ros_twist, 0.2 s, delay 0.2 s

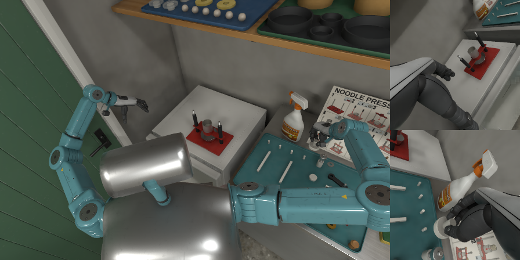R 349 -588 162, 0 -1 -100, 100 9 -1, 10, tips 15 35 124, 24 60 125, 6 59 125. L 552 198 271, 0 0 -100, -50 86 0, 96, tips 15 12 123, 21 -106 124, 4 -106 125. Base. Camera -199 -162 986, 65 8 -76, -5 -99 -15

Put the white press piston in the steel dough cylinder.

right_twist: {linear: {x: 0.121, y: 0.203, z: 0.038}, angular: {x: 0.00, y: 0.00, z: 0.00}}
right_gripper: {position: 0.000}
right_thumb: {thumb_x: 0.000, thumb_y: 0.000, thumb_z: 0.000}
right_index: {index_x: 0.000, index_y: 0.000, index_z: 0.000}
right_middle: {middle_x: 0.000, middle_y: 0.000, middle_z: 0.000}
left_twist: {linear: {x: 0.000, y: 0.000, z: 0.000}, angular: {x: 0.00, y: 0.00, z: 0.00}}
left_gripper: {position: 0.096}
left_thumb: {thumb_x: 0.000, thumb_y: 0.000, thumb_z: 0.000}
left_index: {index_x: 0.000, index_y: 0.000, index_z: 0.000}
left_middle: {middle_x: 0.000, middle_y: 0.000, middle_z: 0.000}
cmd_vel: {linear: {x: 0.000, y: 0.000}, angular: {z: 0.00}}
